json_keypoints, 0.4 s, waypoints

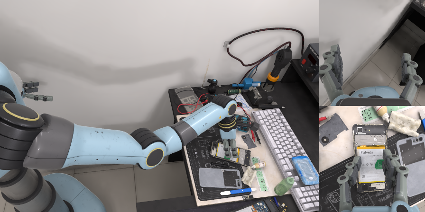R 572 -565 790, 3 -40 -92, -93 -35 12, 43. L 288 172 853, 82 -21 -54, -11 -97 21, 104. Camera -21 -603 1656, 53 35 -77, 60 -80 5
{"right": {"points": [568.5, -517.7, 900.4, 601.6, -554.4, 786.6, 543.1, -576.5, 794.2]}, "left": {"points": [190.6, 197.4, 917.9, 281.6, 112.2, 865.9, 295.2, 232.7, 840.2]}}

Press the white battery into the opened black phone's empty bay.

{"right": {"points": [570.1, -504.2, 895.9, 600.8, -553.6, 786.9, 546.0, -573.5, 796.5]}, "left": {"points": [190.7, 197.4, 917.9, 281.7, 112.2, 866.0, 295.4, 232.7, 840.1]}}
